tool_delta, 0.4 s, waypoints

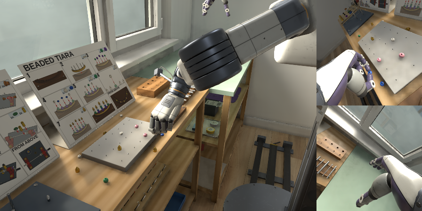R 280 119 1259, 0 100 0, -89 0 45, 96, tips 15 -12 123, 21 106 124, 4 106 125, -13 107 122, -28 104 102. L 3 442 696, -7 100 6, 61 -1 79, 0, tips 18 -35 106, 19 -57 108, 7 -44 65, -10 -41 58, -22 -41 53. Base. Camera 475, 0 44 90, 100 1 0

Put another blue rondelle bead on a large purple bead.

R500500500 L518549481495499555499t501497499i501504498m500500501r500500500l500500500 B500500500
